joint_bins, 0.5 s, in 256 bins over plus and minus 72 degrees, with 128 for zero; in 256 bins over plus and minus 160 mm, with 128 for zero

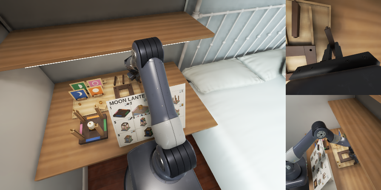R joints -4 57 69 -21 41 -2, 663 -13 64, 27 -22 -94, 31 -90 30, 13. Torso joints 468. Base. Camera 13 133 735, 58 -17 -80, -28 -96 0

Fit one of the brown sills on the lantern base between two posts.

112 110 151 134 121 114 0 128 128 128 128
